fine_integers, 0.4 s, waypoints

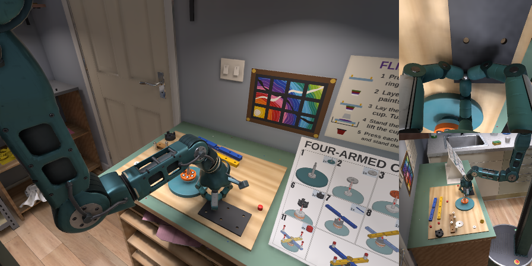R 432 0 12, 0 0 -100, -99 14 0, 9, tips 0 -13 136, 11 6 136, -11 6 136. Base. Camera 115 -361 547, 51 70 -50, 80 -59 -1
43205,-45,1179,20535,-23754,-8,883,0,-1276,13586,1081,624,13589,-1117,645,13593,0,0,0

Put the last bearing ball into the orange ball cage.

43155,180,2696,20536,-23755,-4,0,0,-1083,13545,890,530,13491,-786,485,13465,0,0,4
